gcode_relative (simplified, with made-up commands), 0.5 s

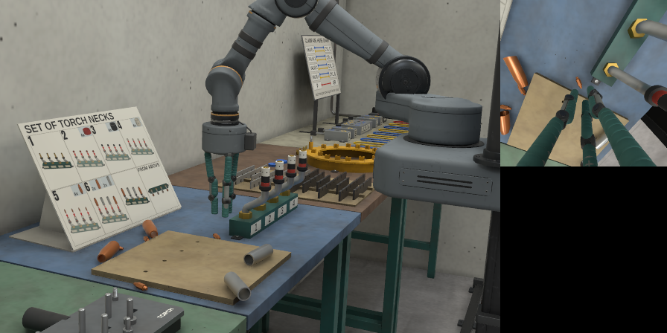R 533 11 63, 0 0 -100, -30 -95 1, 23. Base. Camera -125 1324 475, 40 -89 -21, -91 -42 3

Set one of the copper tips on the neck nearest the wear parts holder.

G91 G1 X4.9 Y4.9 Z-22.0 A-0.1 B0.2 C6.3 S22.9
